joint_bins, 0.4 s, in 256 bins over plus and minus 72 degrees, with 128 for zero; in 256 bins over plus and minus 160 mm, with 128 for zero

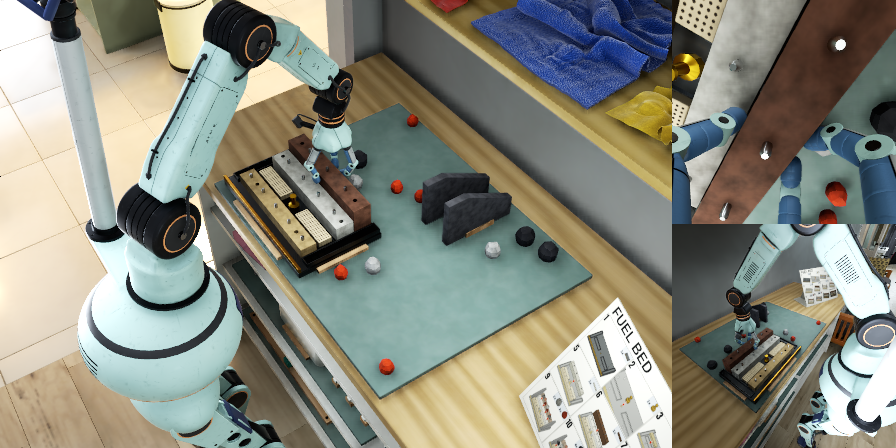R joints -17 32 106 -2 39 19, 449 145 87, -4 -1 -100, 100 0 -4, 42, tips 0 -43 147, 15 16 143, -15 16 143. Torso joints 309. Base. Camera -273 -1142 1436, 34 61 -72, 85 -53 -5

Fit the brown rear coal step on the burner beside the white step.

128 124 127 128 133 129 149 128 122 128 148 135 131 108 135 131 128 128 128 128
